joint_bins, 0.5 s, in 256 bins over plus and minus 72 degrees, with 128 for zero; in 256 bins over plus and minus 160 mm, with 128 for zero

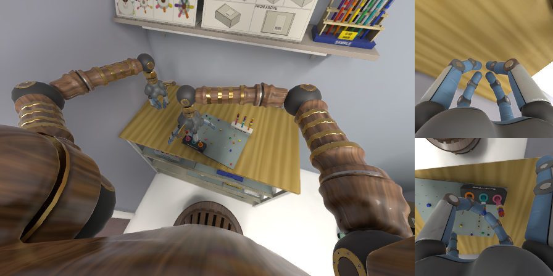R joints 5 80 -96 101 79 -86 64, 518 181 965, 0 0 -100, 84 54 0, 10, tips 0 -15 162, 132 0 168, 0 15 162, -132 0 168. L joints 61 84 -98 89 84 -81 101, 715 444 961, 0 0 -100, -32 -95 0, 19, tips 0 20 179, 20 0 179, 0 -19 179, -19 0 179. Torso joints 388. Base. Camera 106 17 1619, 53 10 -84, 19 -98 0

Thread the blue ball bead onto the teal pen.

128 128 128 128 128 128 128 23 128 124 129 130 128 127 128 132 129 126 127 127 128 128 128 128 128 128 128 25 128 128 128 128 128 128 128 128 128 128 128 128 128 128 128 128
